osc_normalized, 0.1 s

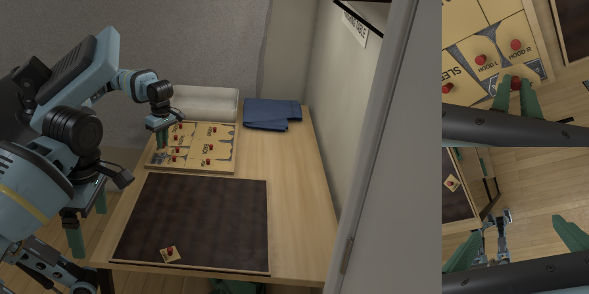R 372 -304 297, 0 0 -100, 0 -100 0, 110. L 360 408 74, 0 0 -100, -61 -79 0, 15. Base. Camera 635 -852 809, -4 86 -50, 100 6 3

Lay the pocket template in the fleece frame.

[0.000, 0.000, 0.000, 0.000, 0.000, 0.000, -1.00, -0.032, 0.069, -0.056, 0.001, 0.007, 0.054, 0.99, 0.000, 0.000, 0.000]
